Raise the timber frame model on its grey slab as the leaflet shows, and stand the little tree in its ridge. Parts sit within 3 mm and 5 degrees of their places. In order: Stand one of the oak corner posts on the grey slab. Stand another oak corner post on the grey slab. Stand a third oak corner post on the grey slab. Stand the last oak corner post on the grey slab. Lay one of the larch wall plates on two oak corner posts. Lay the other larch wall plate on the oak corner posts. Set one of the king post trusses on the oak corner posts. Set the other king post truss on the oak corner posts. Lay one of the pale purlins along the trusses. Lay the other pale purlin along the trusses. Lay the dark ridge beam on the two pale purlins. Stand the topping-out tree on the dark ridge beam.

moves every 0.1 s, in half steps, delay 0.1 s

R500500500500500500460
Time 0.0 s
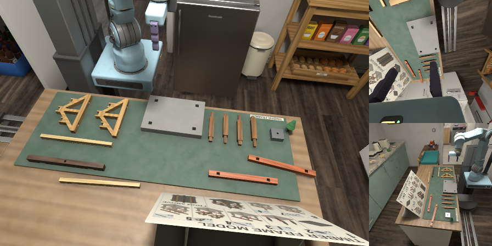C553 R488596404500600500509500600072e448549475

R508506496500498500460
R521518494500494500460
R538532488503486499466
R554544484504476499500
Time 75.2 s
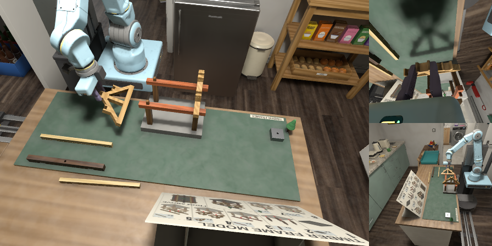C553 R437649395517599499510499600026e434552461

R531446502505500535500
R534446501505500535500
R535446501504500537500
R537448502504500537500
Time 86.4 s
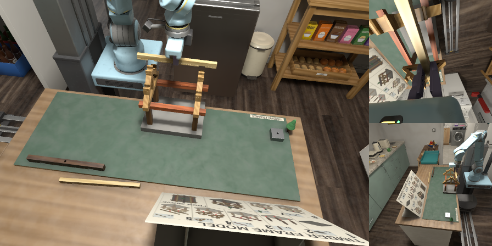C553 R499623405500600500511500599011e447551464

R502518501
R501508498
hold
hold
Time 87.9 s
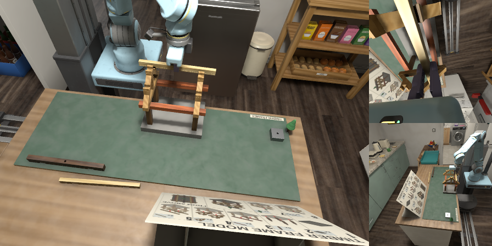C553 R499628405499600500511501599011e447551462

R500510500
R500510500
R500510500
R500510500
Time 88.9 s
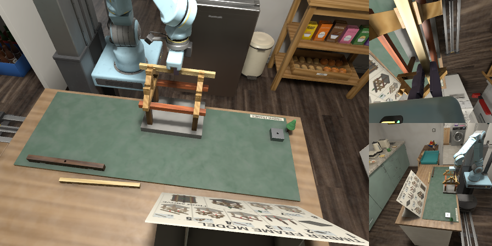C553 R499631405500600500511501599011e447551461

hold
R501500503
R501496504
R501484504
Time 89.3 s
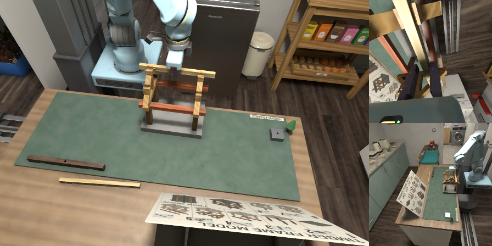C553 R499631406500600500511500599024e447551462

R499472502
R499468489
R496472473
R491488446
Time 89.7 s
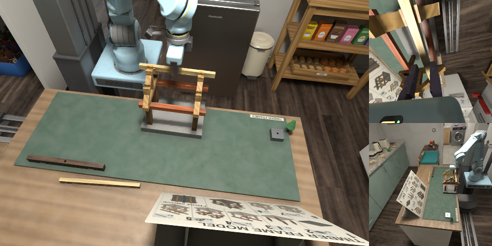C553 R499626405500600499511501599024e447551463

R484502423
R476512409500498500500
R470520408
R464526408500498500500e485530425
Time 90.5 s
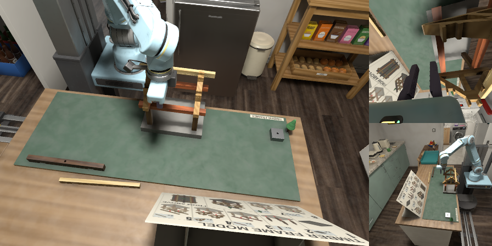C553 R487632368500600500508500600024e443564433

R446544423498496499500
R444546428
R441550431500498500500
R439550437500498500500
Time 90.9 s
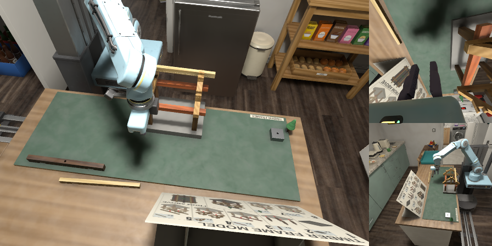C553 R475642352500600500506500600024e439572421

R438552441
R436556445500498500500e466546457
R431558447
R430560451500498500500
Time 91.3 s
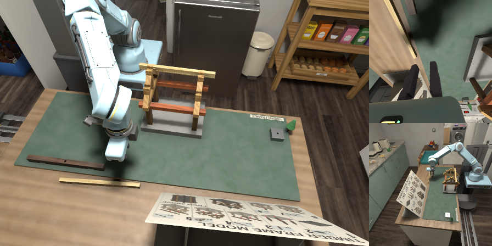C553 R461654339500600501505499600024e433583411

R433560456
R436560464498498499500
R446556473
R463544483
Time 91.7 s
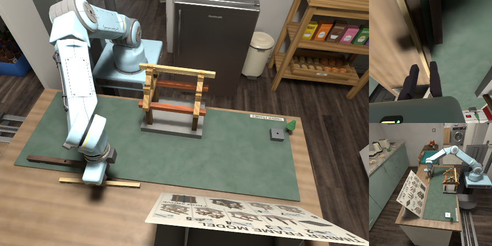C553 R447667330501600500503500600024e426592404

R484530492
R494516498
hold
hold
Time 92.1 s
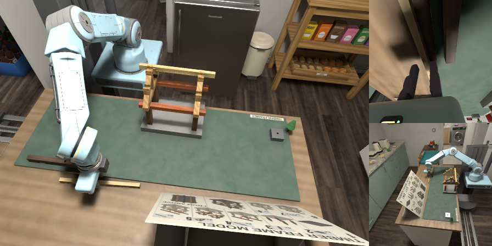C553 R443673328501600500503500600024e425595402

hold
hold
R503512499
R503522499502500501500
R501528498
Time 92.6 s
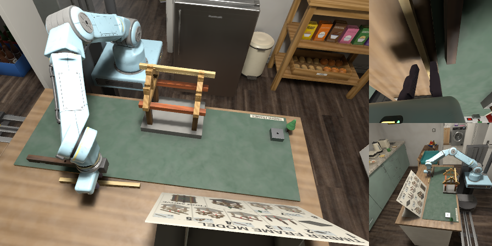C553 R443674328501600500503500600024e426596402

R499528496500500500476
R499518496
R501506496
hold
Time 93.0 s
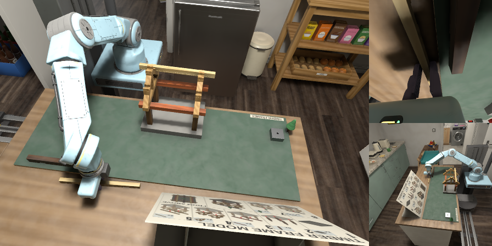C553 R443679327501600501503499600012e425598400

hold
hold
R500484500
R502466501
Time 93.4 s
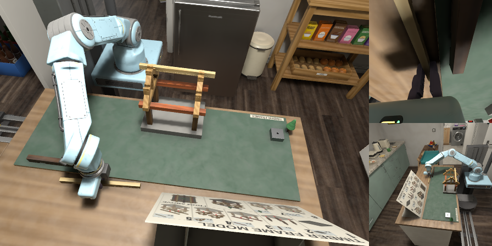C553 R443679327501600500503500600011e426598400

R511446510
R522436522e506460527
R534426537e509448535
R543424546500502500500e516440541
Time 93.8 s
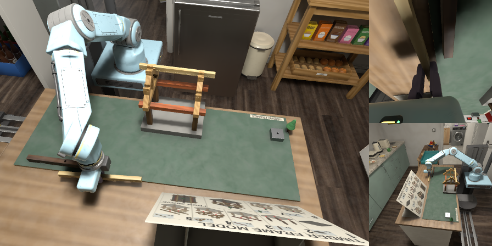C553 R446669329501600500503500600011e427592404

R552422551
R554426554502502501500
R555430557502504501500
R557434557
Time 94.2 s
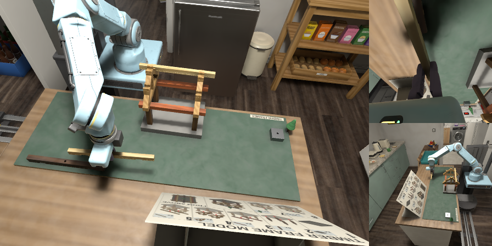C553 R456652340500600500505500600011e431579414

R560436558500502500500
R562438561500504500500
R561442563
R563444564500504500500
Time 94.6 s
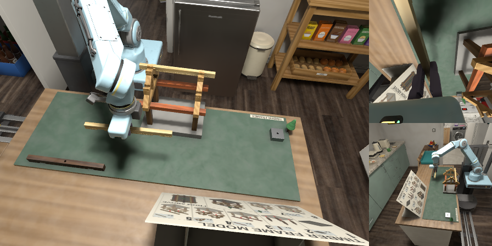C553 R469638353500600500507500600011e437569425

R565448564
R564452566502502501500e519474544
R567460569
R566468567500502500500
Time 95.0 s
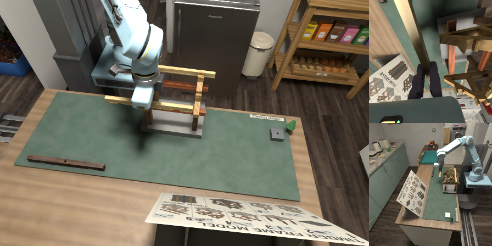C553 R484626370499600500510500600011e443560439

R562480561
R549494548
R530510529
R511518512
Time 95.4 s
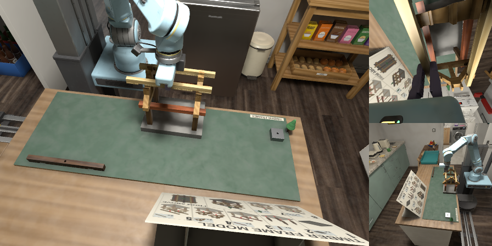C553 R496623382499600500510500599011e447557445

R500516500
hold
R500502500500502500500
hold
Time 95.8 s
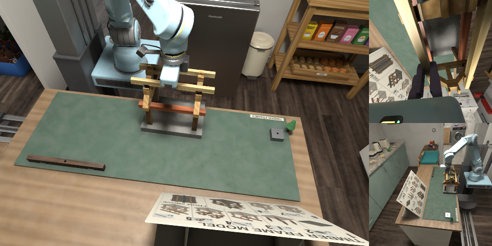C553 R497625382499600500511500599011e447557444

hold
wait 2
R500502500
R502504501499500497500
R502506501
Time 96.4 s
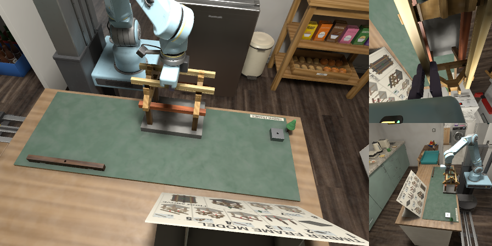C553 R497626382500600500511500599011e447557444

R500506500
R499506497
R498506499
R500506500
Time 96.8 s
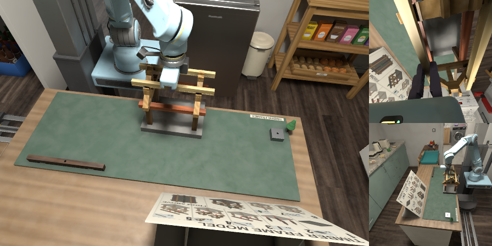C553 R497627382500600499511500599011e447557444

R500508500
R500510500
R500510500
R500510500
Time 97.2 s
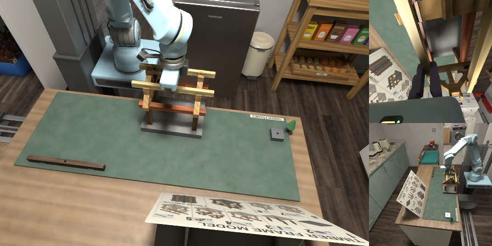C553 R497629382501600499511500599011e447558444

R500510500
R500508500
hold
hold
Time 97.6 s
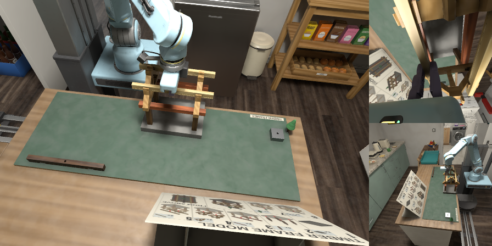C553 R497631382500600499511500599011e447558443

hold
R502502501500500500513
R502500501
hold
hold
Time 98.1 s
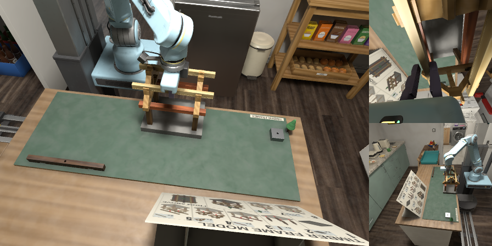C553 R497631383500600500511500599024e447558443

R499500502
R501500504
R501490504
R501476504
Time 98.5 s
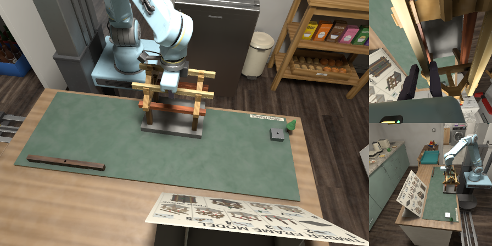C553 R497630383500600500511500599024e447558444

R494466500
R482466492
R458476481
R432488469
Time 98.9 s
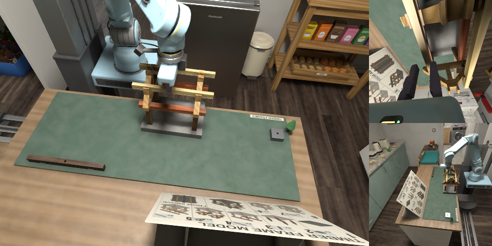C553 R493623381500600499511501599024e446556446

R414500460500498500504e466502495
R407510456e462504487
R405518455e463508483
R407524456
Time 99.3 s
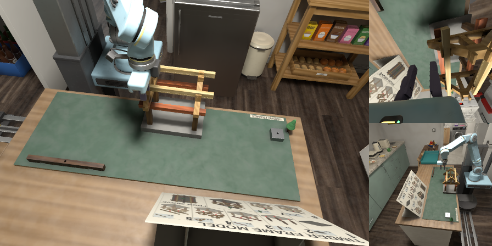C553 R474625372500600500510500599028e438557444

R405530457
R407536458
R411540457
R411544457
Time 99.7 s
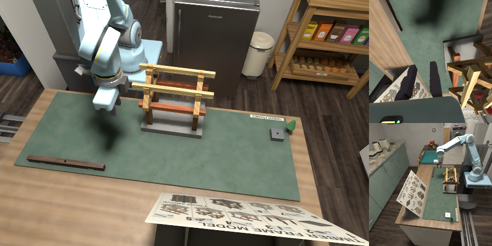C553 R456631364500600500510500599028e433560440

R412548460500498500500
R414552460
R417556459
R420560462e455538459
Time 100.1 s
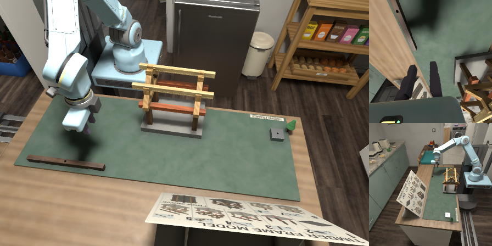C553 R435644354501600500509500600028e423567430

R425562466
R425570466
R434572469
R445574475
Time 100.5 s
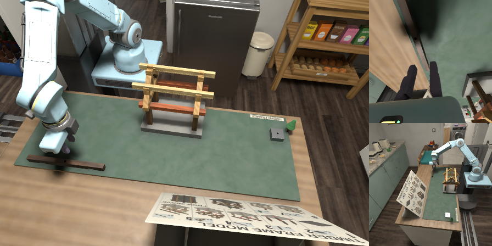C553 R421656347501600500509500600028e416574423

R464564482
R482548492
R494528498
R498512499
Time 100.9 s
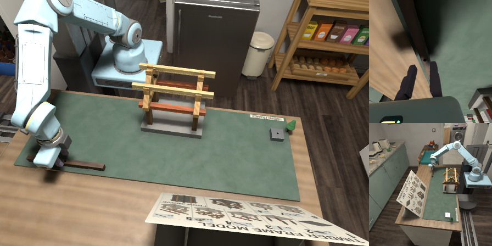C553 R414669344501600500509500600028e410583417

hold
hold
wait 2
R500512500502498501500
R498524499
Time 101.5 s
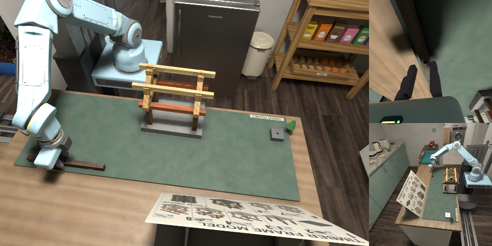C553 R414669343501600500510500600028e410583416

R499532497
R499530497499500502472
R501520496
R501508496500500500500
